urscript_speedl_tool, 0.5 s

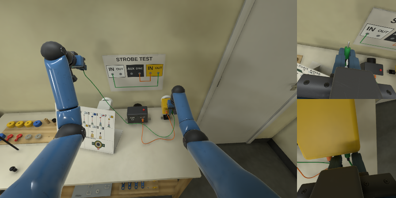R 176 693 622, -1 99 14, 100 0 5, 25. L -360 333 629, -4 67 74, 100 0 6, 12. Base. Camera 841, 0 67 74, 100 0 0

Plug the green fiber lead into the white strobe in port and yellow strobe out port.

speedl(in_tool([-0.009, -0.010, -0.035, 0.03, 0.02, -0.03]), a=5) # right
rq_move(124) # right
speedl(in_tool([0.000, 0.000, 0.000, 0.00, 0.00, 0.00]), a=5) # left
rq_move(255) # left
set_base([0.000, 0.000, 0.000])
